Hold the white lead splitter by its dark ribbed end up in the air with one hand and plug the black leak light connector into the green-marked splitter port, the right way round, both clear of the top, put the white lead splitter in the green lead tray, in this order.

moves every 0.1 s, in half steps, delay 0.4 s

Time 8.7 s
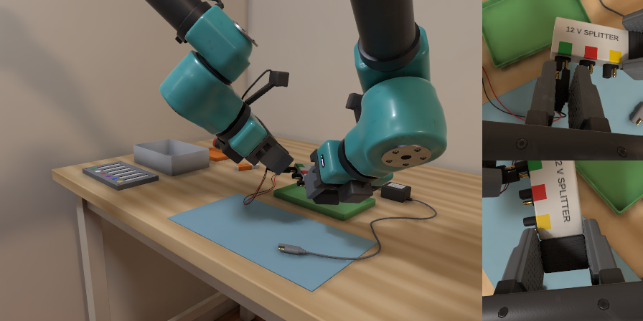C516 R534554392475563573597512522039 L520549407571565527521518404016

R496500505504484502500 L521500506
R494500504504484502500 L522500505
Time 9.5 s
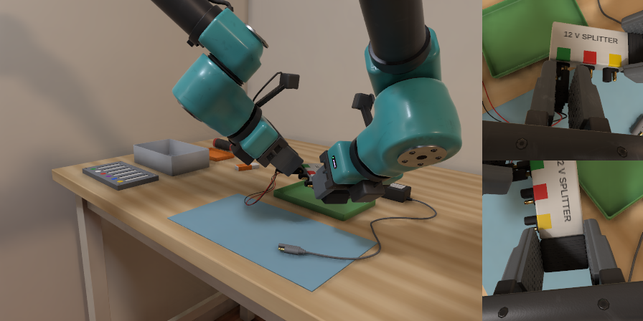C516 R538554393473563573596509528040 L524550408571565528521518404016

R487496501505492489500 L514498502498498510500
R487498501502490494500 L514498502
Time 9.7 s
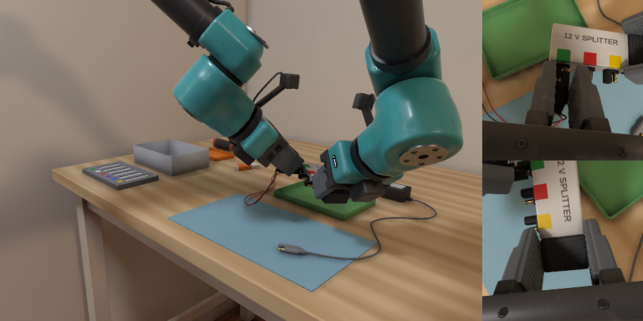C516 R538554393470563572595512529040 L524550408572564527521518404016

R487500501500488506500 L513498501501504492500
R487504501498486514500 L512500503502504484500
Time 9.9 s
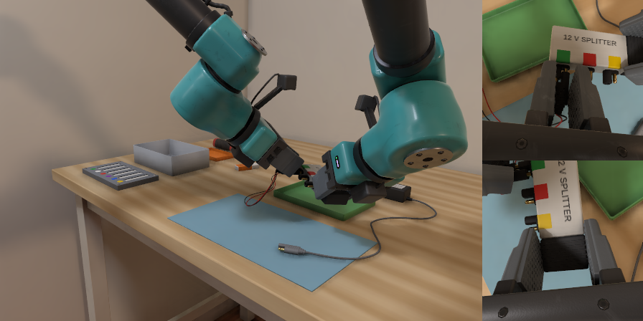C516 R538555393469562572595513529040 L524550408573562528521518404016

hold
R489502500503492499500 L513500501500500500500
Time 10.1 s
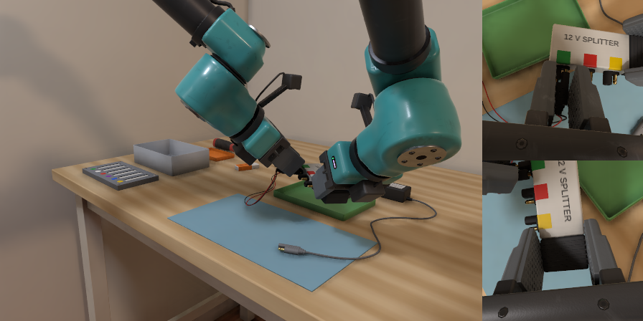C516 R538554393473563573596508528040 L525550408569566528522518404016

R489498500504494491500 L514498502498500510500
R489498500501492492500
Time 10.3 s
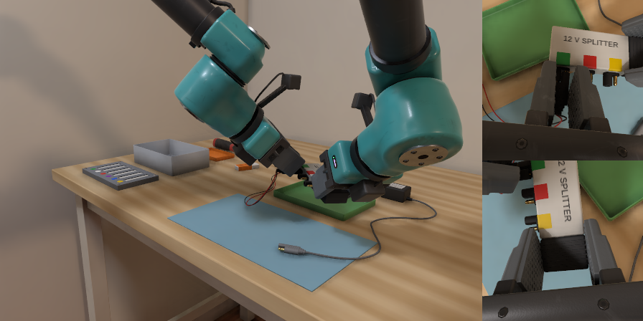C516 R537554393470563572595511529040 L525550408572564528521518404016

R488500502498490504500 L512498503500502494500
R488504502497488512500 L510500502503504486500
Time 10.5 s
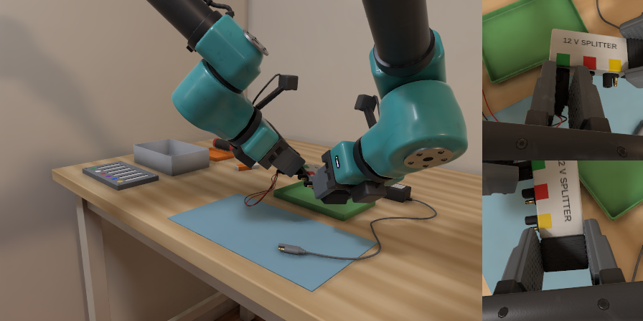C516 R538555393468562572594514530040 L525550408573562528521518404016

R488504502499488513500 L511498500503504488500
R487500499502490501500 L513498501501500498500
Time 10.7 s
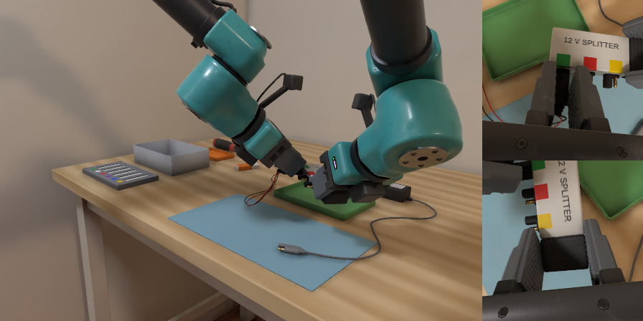C516 R538554393472563573595509528040 L525550408570566528521518404016

R487498499503492493500 L513498501498500506500
R486498498502496494500 L504496500498500506500
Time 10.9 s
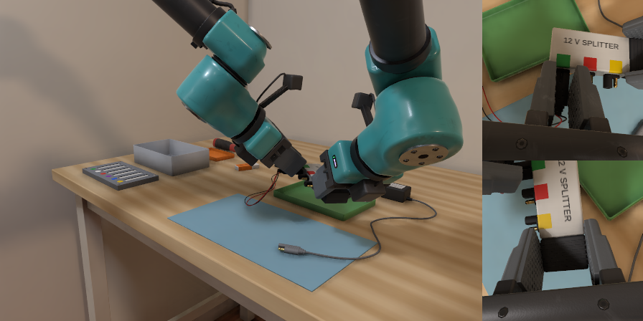C516 R538554393471563572595511529040 L525550408572564528521518404016

R482500497499502502500 L493494497498502499500
R483500495498506504500 L485494494
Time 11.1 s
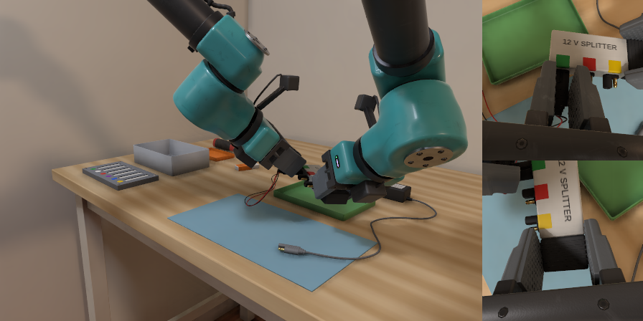C516 R538555393468562571594514530040 L525550408573562528521518404016

R486500497499510502500 L481496492
R493500497497510501500 L483496493500500500500
